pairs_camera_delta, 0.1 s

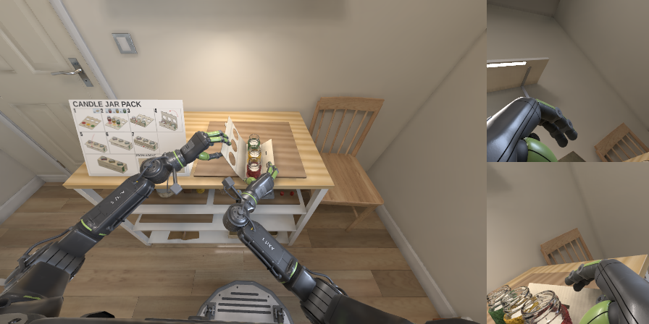R 57 33 630, -7 -39 92, 93 -36 -9, 96, tips -4 -13 119, 24 98 126, 7 98 125, -10 40 66, -22 39 59. L -66 -49 557, 74 -1 67, -40 79 46, 33, tips 14 -22 125, 24 -69 125, 6 -69 125, -10 -41 65, -21 -39 58. Base. Head 2 46. Camera 533, 0 -70 -72

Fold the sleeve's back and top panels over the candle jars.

R: position x=-7 y=-2 z=-5 rotation rx=-0.1 ry=-2.5 rz=+5.9 grip=-1 thumb thumb_x=+4 thumb_y=+1 thumb_z=+1 index index_x=+0 index_y=+0 index_z=+0 middle middle_x=+0 middle_y=+0 middle_z=+0 ring ring_x=+0 ring_y=+0 ring_z=+0 little little_x=+0 little_y=+0 little_z=+0 | L: position x=+2 y=+0 z=-1 rotation rx=-0.1 ry=+0.4 rz=+0.3 grip=+5 thumb thumb_x=+1 thumb_y=+5 thumb_z=+1 index index_x=+0 index_y=-1 index_z=+0 middle middle_x=+0 middle_y=-1 middle_z=+0 ring ring_x=+0 ring_y=+0 ring_z=+0 little little_x=+0 little_y=+0 little_z=+0 | base forward=+0 left=+0 turn_left=+0.0
